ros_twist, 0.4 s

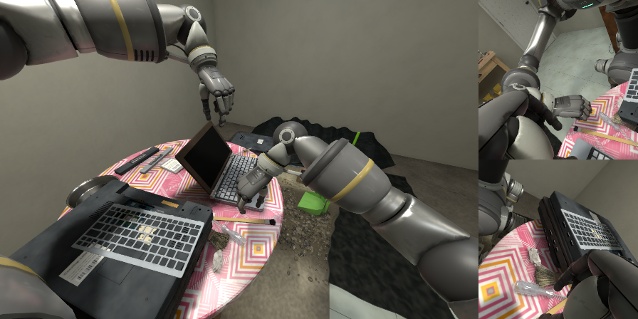R 610 109 106, 1 0 -100, -77 63 0, 19, tips 12 18 105, 13 61 105, 5 36 63, -8 34 56, -18 33 50. L 681 239 298, -6 4 -100, 36 93 2, 22, tips 13 -15 104, 13 -63 105, 5 -37 62, -8 -34 55, -18 -33 50. Camera 368 35 461, 72 32 -62, 40 -91 0

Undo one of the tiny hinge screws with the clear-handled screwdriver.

right_twist: {linear: {x: -0.053, y: -0.001, z: -0.032}, angular: {x: -0.01, y: 0.02, z: 0.66}}
right_gripper: {position: 0.018}
right_thumb: {thumb_x: 0.000, thumb_y: 0.000, thumb_z: 0.000}
right_index: {index_x: 0.000, index_y: 0.000, index_z: 0.000}
right_middle: {middle_x: 0.000, middle_y: 0.000, middle_z: 0.000}
right_ring: {ring_x: 0.000, ring_y: 0.000, ring_z: 0.000}
right_little: {little_x: 0.000, little_y: 0.000, little_z: 0.000}
left_twist: {linear: {x: 0.000, y: -0.015, z: 0.022}, angular: {x: -0.06, y: -0.11, z: 0.33}}
left_gripper: {position: 0.022}
left_thumb: {thumb_x: 0.000, thumb_y: 0.000, thumb_z: 0.000}
left_index: {index_x: 0.000, index_y: 0.000, index_z: 0.000}
left_middle: {middle_x: 0.000, middle_y: 0.000, middle_z: 0.000}
left_ring: {ring_x: 0.000, ring_y: 0.000, ring_z: 0.000}
left_little: {little_x: 0.000, little_y: 0.000, little_z: 0.000}
